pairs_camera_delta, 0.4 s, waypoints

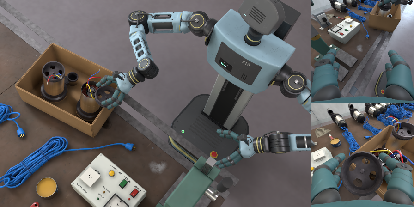R -213 -36 1450, -84 47 28, -31 -83 47, 75, tips 18 -46 131, 19 46 131, -19 53 130, -19 -53 130. L 255 176 1350, -86 15 48, 12 -87 48, 112, tips 18 66 131, 19 -67 131, -19 -66 131, -19 66 131. Camera 1506, 7 -48 -87

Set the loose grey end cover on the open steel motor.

R: position x=-41 y=-23 z=+21 rotation rx=+0.0 ry=-0.1 rz=-0.3 grip=+1 thumb thumb_x=+0 thumb_y=+0 thumb_z=+0 index index_x=+0 index_y=+0 index_z=+0 middle middle_x=+0 middle_y=-49 middle_z=-7 ring ring_x=+0 ring_y=+49 ring_z=-7 | L: position x=+0 y=+0 z=+0 rotation rx=+0.0 ry=+0.0 rz=+0.4 thumb thumb_x=+0 thumb_y=+0 thumb_z=+0 index index_x=+0 index_y=+0 index_z=+0 middle middle_x=+0 middle_y=+0 middle_z=+0 ring ring_x=+0 ring_y=+0 ring_z=+0
